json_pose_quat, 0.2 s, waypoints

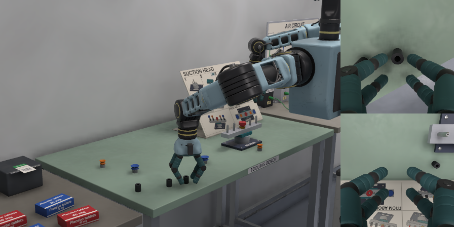R 476 -239 150, 0 0 -100, 0 100 0, 27, tips 19 -21 131, 19 22 131, -19 22 131, -19 -21 131. L 292 406 26, 0 -1 -100, -60 -80 1, 27, tips 18 22 131, 19 -21 131, -19 -22 131, -19 22 131. Base. Camera -648 1492 602, 66 -71 -25, -73 -68 0
{"right": {"position": [0.476, -0.239, 0.150], "rotation": [0.001, 0.000, -1.000, 0.001], "gripper": 0.027, "thumb": [0.019, -0.021, 0.131], "index": [0.019, 0.022, 0.131], "middle": [-0.019, 0.022, 0.131], "ring": [-0.019, -0.021, 0.131]}, "left": {"position": [0.292, 0.406, 0.026], "rotation": [0.004, 0.949, -0.315, 0.000], "gripper": 0.027, "thumb": [0.018, 0.022, 0.131], "index": [0.019, -0.021, 0.131], "middle": [-0.019, -0.022, 0.131], "ring": [-0.019, 0.022, 0.131]}, "base": [0.000, 0.000, 0.000]}

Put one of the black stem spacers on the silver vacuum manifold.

{"right": {"position": [0.475, -0.239, 0.150], "rotation": [0.002, 0.000, -1.000, 0.000]}, "left": {"position": [0.292, 0.405, 0.021], "rotation": [0.003, 0.949, -0.315, 0.001], "index": [0.019, -0.022, 0.131]}}
